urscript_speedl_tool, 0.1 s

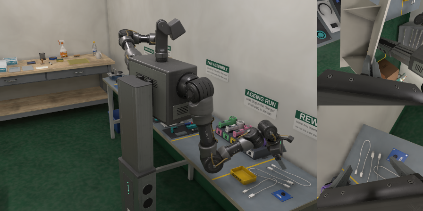R 637 814 1258, 54 84 5, -33 27 -91, 110. L 5 584 1916, -3 87 -50, -6 -50 -86, 3. Base. Camera 1782, 0 38 92, 100 1 0

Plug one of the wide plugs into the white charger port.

speedl(in_tool([-0.010, -0.016, 0.097, -0.28, -0.04, 0.17]), a=5) # right
rq_move(93) # right
speedl(in_tool([0.000, 0.000, 0.000, 0.00, 0.00, 0.00]), a=5) # left
rq_move(254) # left
set_base([0.000, 0.000, 0.00])
